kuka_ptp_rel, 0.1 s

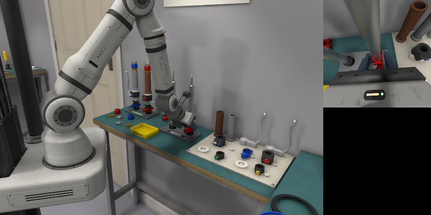R joints -18 34 134 -25 -35 7, 538 210 46, 57 44 -69, 60 -80 0, 41. Torso joints 419. Camera 223 -719 499, 18 92 -35, 98 -20 0

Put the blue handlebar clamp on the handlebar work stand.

PTP_REL {A1 0.24, A2 -0.52, A3 0.49, A4 -0.32, A5 0.00, A6 0.10}
